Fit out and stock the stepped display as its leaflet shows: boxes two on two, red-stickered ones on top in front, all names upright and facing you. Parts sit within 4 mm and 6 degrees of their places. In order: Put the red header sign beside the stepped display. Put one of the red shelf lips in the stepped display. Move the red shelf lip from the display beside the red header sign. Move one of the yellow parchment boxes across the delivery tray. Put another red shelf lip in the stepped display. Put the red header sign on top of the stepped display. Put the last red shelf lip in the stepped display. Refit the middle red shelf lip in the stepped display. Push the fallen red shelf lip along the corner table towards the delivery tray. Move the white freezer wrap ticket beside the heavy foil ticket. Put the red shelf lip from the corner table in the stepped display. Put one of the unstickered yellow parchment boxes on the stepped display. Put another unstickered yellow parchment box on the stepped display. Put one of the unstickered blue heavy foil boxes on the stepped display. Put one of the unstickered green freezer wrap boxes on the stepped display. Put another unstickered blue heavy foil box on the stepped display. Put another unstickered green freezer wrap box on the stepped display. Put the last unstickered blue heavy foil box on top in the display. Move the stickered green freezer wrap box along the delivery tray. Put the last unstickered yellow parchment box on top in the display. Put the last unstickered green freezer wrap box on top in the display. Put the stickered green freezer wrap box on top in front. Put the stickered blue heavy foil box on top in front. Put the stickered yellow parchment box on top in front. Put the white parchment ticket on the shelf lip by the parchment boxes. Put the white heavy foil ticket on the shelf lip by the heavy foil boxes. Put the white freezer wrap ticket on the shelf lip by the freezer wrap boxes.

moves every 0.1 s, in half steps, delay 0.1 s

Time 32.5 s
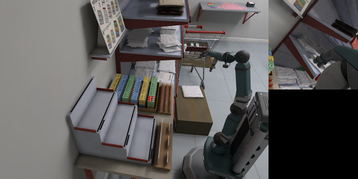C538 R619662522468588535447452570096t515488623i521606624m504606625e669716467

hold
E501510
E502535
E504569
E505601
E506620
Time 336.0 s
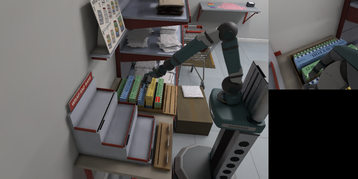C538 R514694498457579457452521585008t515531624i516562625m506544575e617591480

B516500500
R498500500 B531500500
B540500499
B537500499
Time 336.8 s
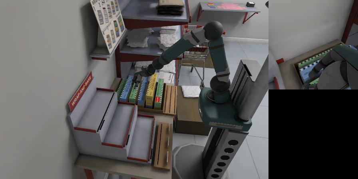C538 R498694501457579457452521585008t515531624i516562625m506544575e601591483

hold
hold
hold
R478502502496504501500t500505500i500497500
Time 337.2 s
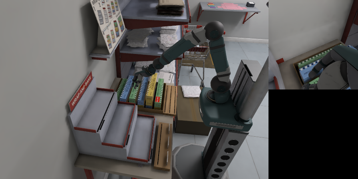C538 R498694501457579457452521585008t515531624i516562625m506544575e602591483

R452506505492508501500
R424516508486514503500t500505500i500496500
R409528513482520503500t500504500i500496500
R406544518480522502500t500504500i500496500
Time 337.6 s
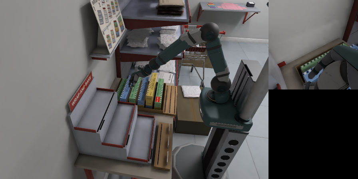C538 R486696502453575454458527587001t515536624i516559625m506544575e590596486

R407556524480524502500t500504500i500496500
R411562525480524502500t500504500i500496500
R413566525482524501500t500504500i501496500
R414570518482520501500t500501500
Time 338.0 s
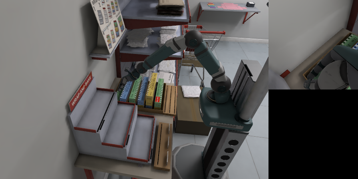C538 R467707506445568452472539588000t515540624i516554626m506544575e572610490

R414572508484518501500t500505498i501495498m500500499
R417570491487512498500t501511496i502489496m500500497
R421570478489506498500
R430572473494502499500t500504499i500497499m500500497
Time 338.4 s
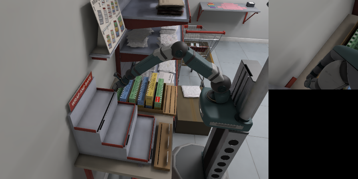C538 R449721506441564451482549585000t515542624i517552625m506544573e558629491

R442574472496500501500m500500497
R460562481t500503499m500500497
R476548492m500500497
R490526502
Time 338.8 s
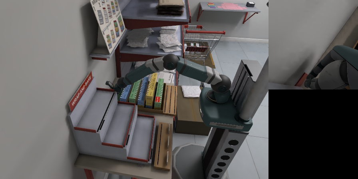C538 R438735501442563449482551584000t515541624i516553625m507544569e551644490

Ri501497499
R500500502500500500500
hold
R500500500m500500501
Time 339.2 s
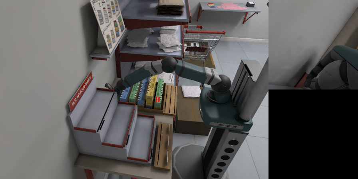C538 R437737501441563449482551584000t515541624i517553625m507544567e550645490

R500502500
R495508497
R491516496
R491522496t500503499i500497499
R491522498
